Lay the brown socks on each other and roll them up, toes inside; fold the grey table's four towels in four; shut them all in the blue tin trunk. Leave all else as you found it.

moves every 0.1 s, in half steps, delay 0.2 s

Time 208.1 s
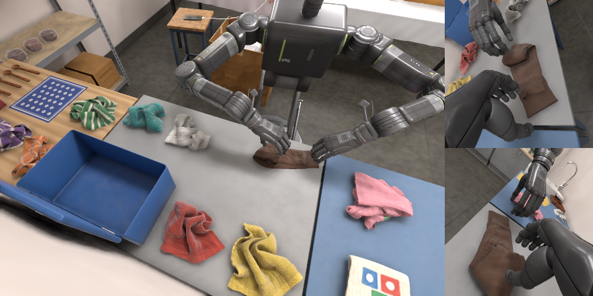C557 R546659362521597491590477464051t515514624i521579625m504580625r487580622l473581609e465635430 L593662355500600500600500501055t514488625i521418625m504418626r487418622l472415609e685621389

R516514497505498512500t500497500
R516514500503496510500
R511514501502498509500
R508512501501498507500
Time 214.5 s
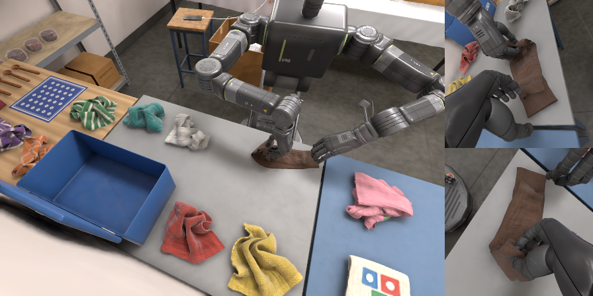C557 R544667366451584525575554463004t515538623i520558625m504556625r487552622l473554609e487616408 L593662355500600500600500501055t514488625i521418625m504418626r487418622l472415609e685621389

R494500505507502515500
R495500504505502509500
hold
hold
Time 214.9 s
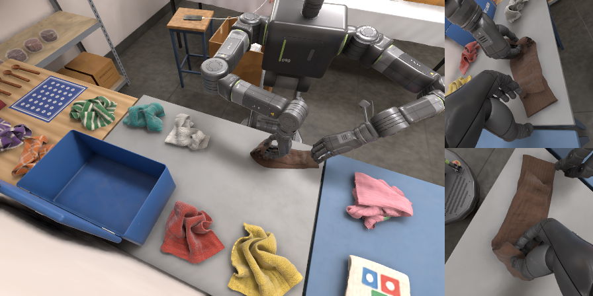C557 R542667367442575531567566465004t515538623i520558625m504556625r487552622l473554609e492615405 L593662355500600500600500501055t514488625i521418625m504418626r487418622l472415609e685621389

hold
hold
R498496504500500503500
R495492504501500504500
R495490504501500504500
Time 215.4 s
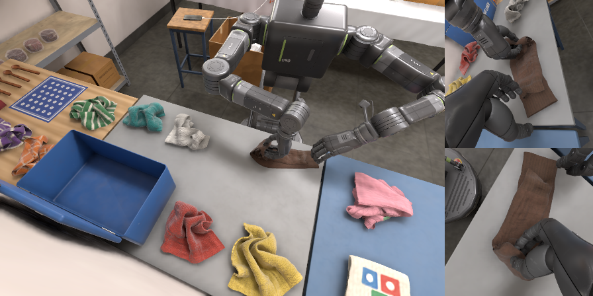C557 R542667367440574532565568465004t515538623i520558625m504556625r487552622l473554609e492614405 L593662355500600500600500501055t514488625i521418625m504418626r487418622l472415609e685621389

R495488504503502503500
R495488507504502505500
R494488505502502506500
R494488505504502507500
